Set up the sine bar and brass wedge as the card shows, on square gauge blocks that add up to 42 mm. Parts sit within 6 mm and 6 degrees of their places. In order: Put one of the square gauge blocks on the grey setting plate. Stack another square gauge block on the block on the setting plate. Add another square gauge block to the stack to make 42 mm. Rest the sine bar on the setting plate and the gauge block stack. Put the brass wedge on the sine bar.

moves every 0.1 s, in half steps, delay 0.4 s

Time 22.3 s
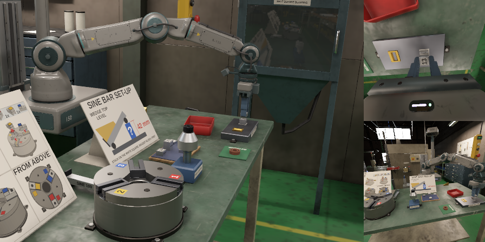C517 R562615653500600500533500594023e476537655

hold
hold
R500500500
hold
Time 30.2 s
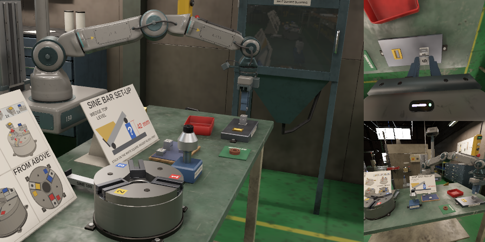C517 R561609653499600500533500594023e475535654

R498526499
R498524499
R498518499
R501512498
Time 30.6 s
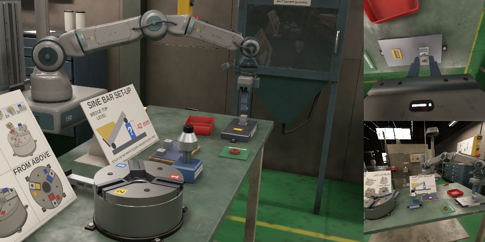C517 R562610653500600500533500594023e475536654

R501506498
hold
hold
R500500500
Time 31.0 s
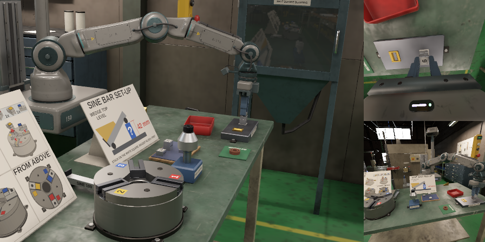C517 R561614653500600500533500594023e476537654

hold
hold
hold
R500500500500500500522
hold
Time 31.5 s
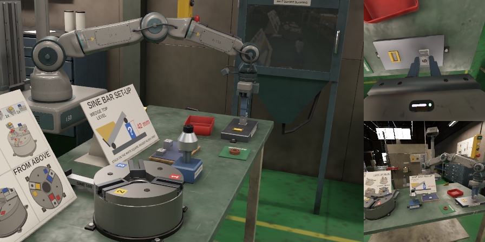C517 R561614653500600500533500594023e476537654

hold
hold
R499496498
R495478494
R486458483
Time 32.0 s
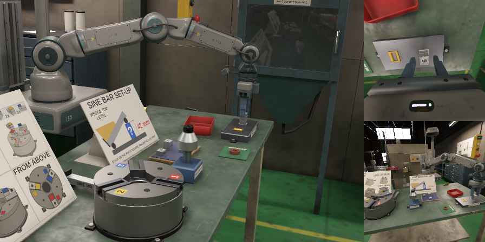C517 R562614653500600500533500594045e476537654

R461452455
R438460428500502500500
R424470411
R421476408500502500500
R421482408500502500500
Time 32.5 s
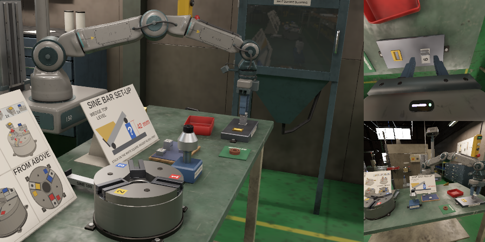C517 R560610652500600500533500594045e474533654

R421486406
R421490406499502502500
R421492408
R421492408499502502500
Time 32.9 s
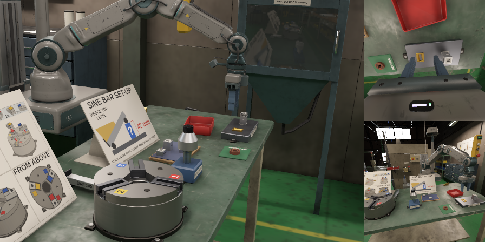C517 R545603633500600501534499594045e464509647

R421494408500502500500
R421496408500504500500e466466465
R421498408
R423498409
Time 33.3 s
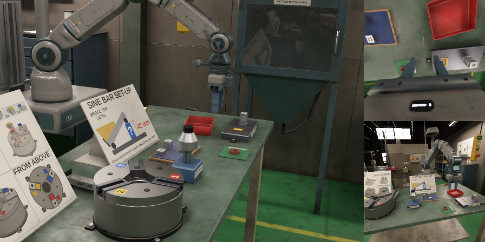C517 R531601617500600500535500594045e458501641

R423498407500502500500
R421498408
R421500408
R421502408499502502500
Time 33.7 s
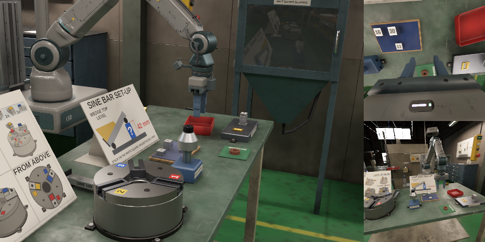C517 R513600596500600500537500593045e449492631

R421502406
R423502409500502500500
R421504408500502500500
R421506408
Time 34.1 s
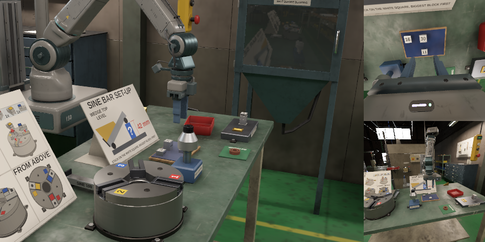C517 R497600577500600501538499592045e442489621

R423506409498502499500
R423508409498504499500e482510453
R423508409
R423512409
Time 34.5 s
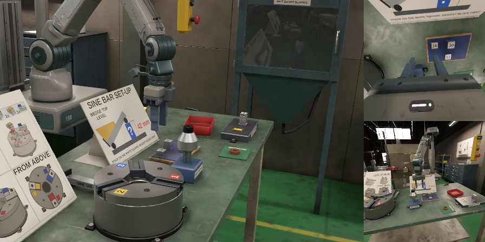C517 R483601561500600501539499592045e438488614

R421512406500502500500
R421516408
R424520411500502500500
R430526419
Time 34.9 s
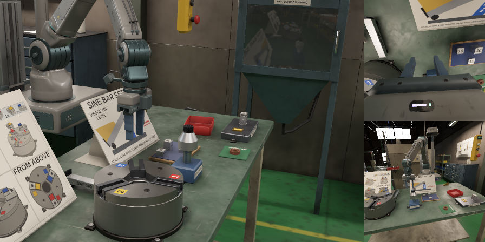C517 R467602542500600500541500591045e434490604

R440528428
R458528450
R477526472
R493516490
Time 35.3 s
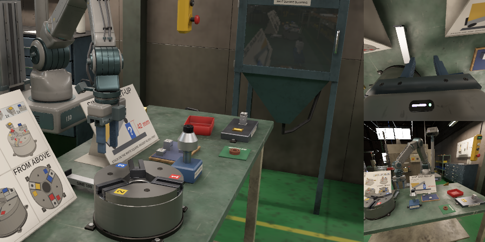C517 R450606522500600500542499591045e428497588

hold
hold
hold
hold
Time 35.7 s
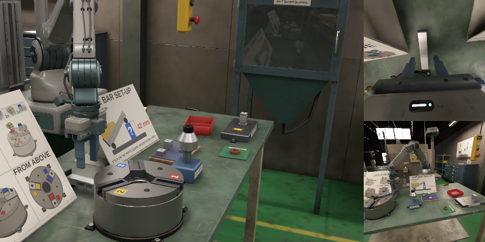C517 R442611513500600501542499591045e426501582

R499526502500502500500
R501550502
R501566502500502500500
R500558500
R499544502
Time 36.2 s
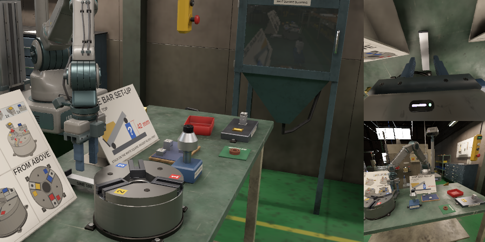C517 R442612512500600500542500591045e426501581

R500530500
hold
R500504500
hold
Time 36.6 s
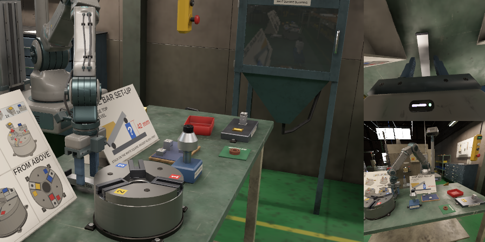C517 R442624513500600500543500590045e428508577

hold
R500500500500500500460
R500500500500500500460
R500500500500500500475
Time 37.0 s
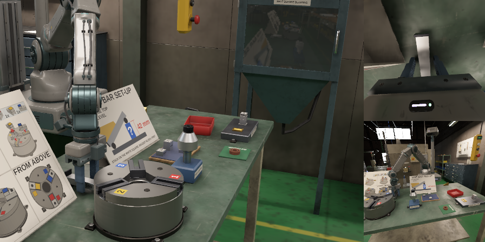C517 R442627513500600500543500590045e428509576

hold
R500488500
R503466503500498500500
R518442518498494499500e504464535
R538430540499490498500
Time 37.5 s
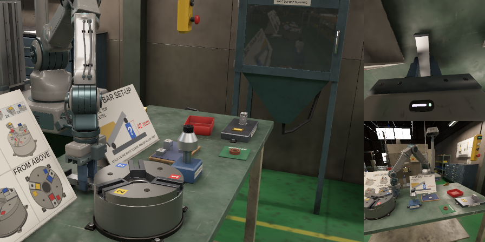C517 R442627513500600500543500590025e428509576

R561432564497482495500
R570444575498474493500
R574456582498468493500
R576466583498466491500
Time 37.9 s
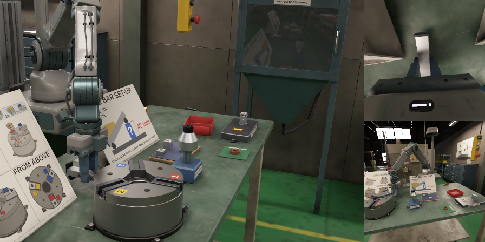C517 R446618516501600500540500592025e429503582

R578472583498466491500
R577476585500466492500
R577478585500466492500
R577480585501466490500
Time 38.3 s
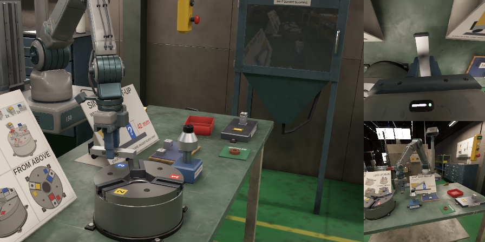C517 R460609532506600498521500598025e429493593

R577482585501466490500
R579484586501466490500
R579484588502466492500
R579486588502466492500e519498526
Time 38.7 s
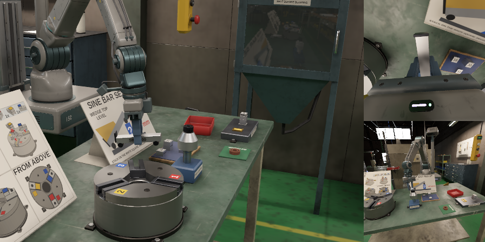C517 R474606547512599500500500600025e429489600

R579488588503466490500e522502525
R579490588503466490500
R577490587505466491500
R577490587504466493500
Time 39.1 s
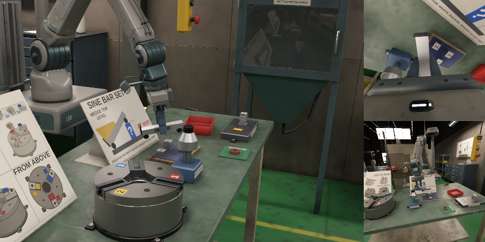C517 R490603564517598505476500597025e430487605

R576494589504466493500
R578494589505466491500
R576496589507466492500
R575496586506466493500
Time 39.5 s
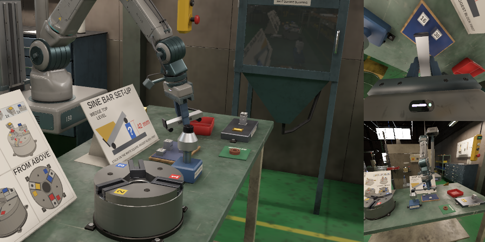C517 R506601582521597512453500588025e435488609

R575498586506466493500
R576498589506466493500
R576500589508466494500
R576504589508466494500
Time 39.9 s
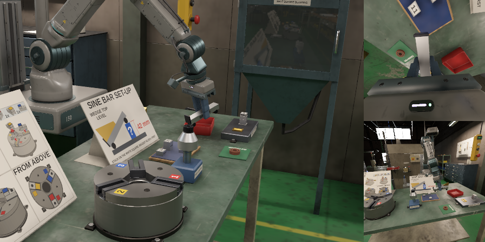C517 R522601600522595520433500575025e441492611

R575508586508466494500
R572510588508468494500
R568514582507472496500
R562518572505480497500
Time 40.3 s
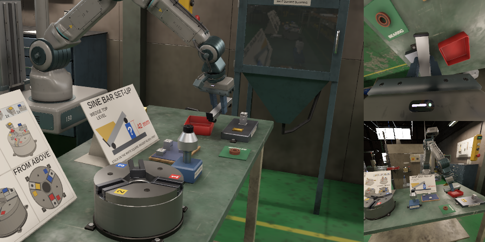C517 R539602620519593531416499554025e453502614

R548522556503488497500
R531524536502494499500
R514516517
R505506504
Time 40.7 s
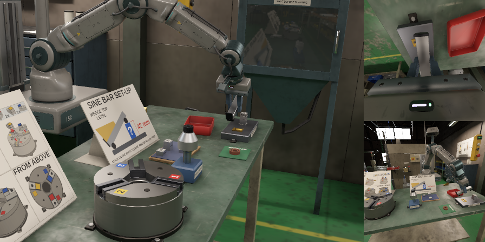C517 R552605635515591538407499537025e462513617

R500498500
hold
hold
hold
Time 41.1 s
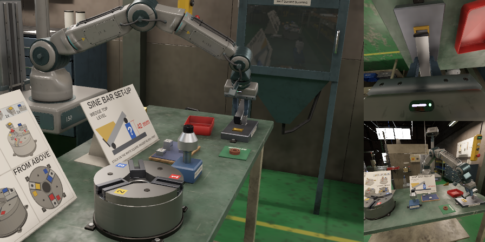C517 R558610642513591540406499533025e468522621

hold
hold
R498494499
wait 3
R498508499501498498500
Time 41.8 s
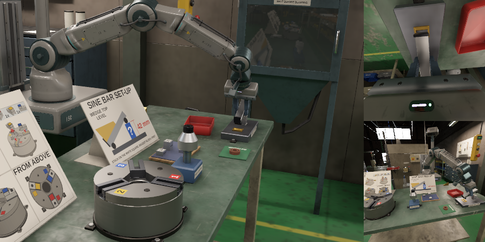C517 R558610642514591540406499534025e468522621

R498520499
R498524499500498500500
R500518500
R500512500
